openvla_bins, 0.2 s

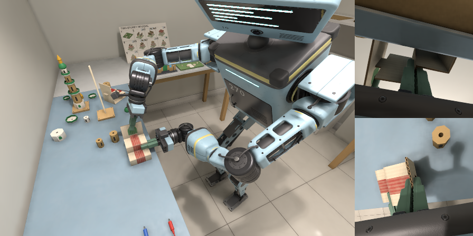R -199 40 749, -26 88 39, -40 -47 78, 2. L -148 121 746, -91 26 -32, 41 59 -70, 2. Base. Camera 626, 0 -76 -65

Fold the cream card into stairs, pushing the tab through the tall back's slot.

130 131 126 137 127 131 0 128 128 127 128 128 128 0 128 128 128
